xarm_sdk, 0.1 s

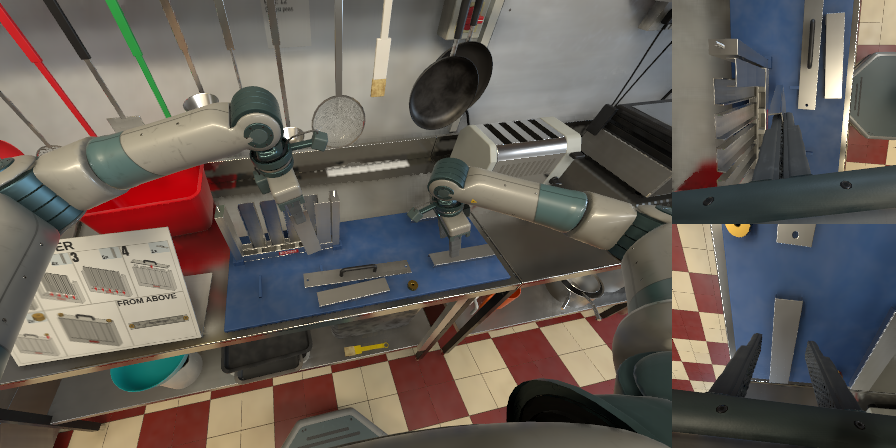R 514 -421 104, 0 -33 -94, 100 -5 1, 56. L 554 -18 261, 13 -15 -98, -98 -16 -10, 1. Base. Head -12 49. Camera 133 -18 710, 64 -13 -75, -20 -98 0
right.set_servo_cartesian([514.4, -421.3, 104.1, 179.2, 19.3, 86.8])
right.set_gripper_position(375)
left.set_servo_cartesian([554.2, -17.8, 261.1, -174.0, -9.7, -81.5])
left.set_gripper_position(7)
base.move(0.0, 0.0, 0.0)
head.move(-11.5, 48.8)

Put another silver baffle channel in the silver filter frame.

right.set_servo_cartesian([515.4, -446.9, 93.4, 180.1, 23.7, 89.1])
left.set_servo_cartesian([551.7, -6.5, 250.0, -167.2, -7.4, -90.1])
left.set_gripper_position(1)
head.move(-11.4, 48.7)
